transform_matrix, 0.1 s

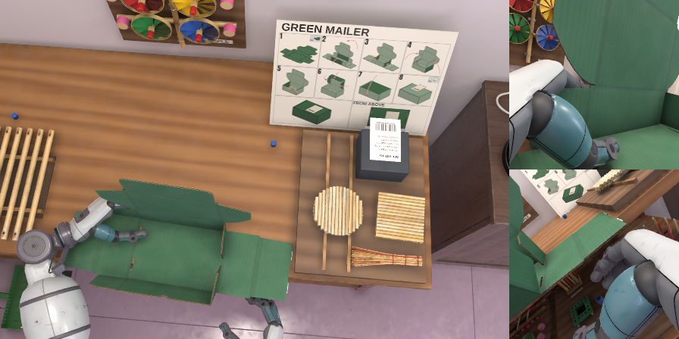R 532 32 779, 60 69 -40, 75 -67 -3, 72, tips 22 12 153, 30 104 154, 6 104 154. L 751 283 840, 0 -84 -54, -81 31 -49, 41, tips 38 -32 151, 30 -92 154, 6 -93 154. Base. Camera 462 -13 2100, 32 1 -95, 2 -100 0
right matrix: 0.292 0.745 0.600 0.532 0.279 -0.666 0.692 0.032 0.915 -0.034 -0.402 0.779; gripper: 0.072; thumb: 0.022 0.012 0.153; index: 0.030 0.104 0.154; middle: 0.006 0.104 0.154
left matrix: -0.581 -0.814 0.005 0.751 -0.441 0.310 -0.842 0.283 0.684 -0.491 -0.539 0.840; gripper: 0.041; thumb: 0.038 -0.032 0.151; index: 0.030 -0.092 0.154; middle: 0.006 -0.093 0.154
base: 0.000 0.000 0.000

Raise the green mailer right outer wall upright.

right matrix: 0.292 0.745 0.600 0.553 0.287 -0.666 0.688 0.033 0.912 -0.028 -0.408 0.791; thumb: 0.022 0.011 0.153
left matrix: -0.586 -0.810 0.004 0.750 -0.430 0.307 -0.849 0.278 0.686 -0.500 -0.529 0.823; gripper: 0.053; thumb: 0.021 -0.019 0.153; index: 0.030 -0.091 0.155; middle: 0.006 -0.092 0.154
